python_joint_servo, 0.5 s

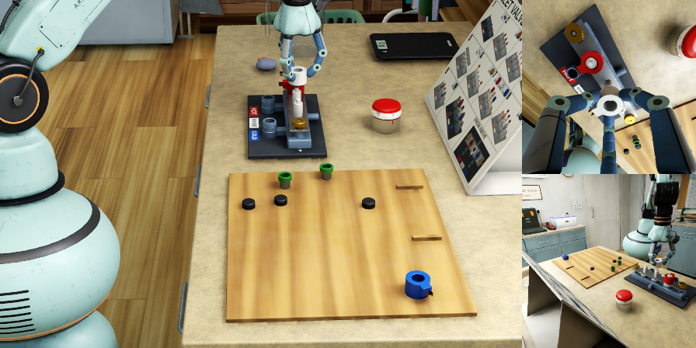R joints 53 43 69 6 64 94, 364 -495 993, 0 0 -100, -86 -50 0, 32, tips 0 -23 146, 22 13 146, -21 12 146. Torso joints 287. Base. Camera -1283 -414 1697, 87 0 -50, -1 -100 -2
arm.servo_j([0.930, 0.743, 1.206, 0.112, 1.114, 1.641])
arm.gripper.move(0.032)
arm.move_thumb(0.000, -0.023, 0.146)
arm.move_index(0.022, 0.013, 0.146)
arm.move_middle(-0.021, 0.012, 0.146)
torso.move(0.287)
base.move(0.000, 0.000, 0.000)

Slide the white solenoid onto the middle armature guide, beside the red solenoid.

arm.servo_j([0.920, 0.785, 1.237, 0.115, 1.041, 1.655])
arm.gripper.move(0.017)
arm.move_thumb(0.000, -0.010, 0.141)
arm.move_index(0.005, 0.003, 0.139)
arm.move_middle(-0.006, 0.003, 0.139)
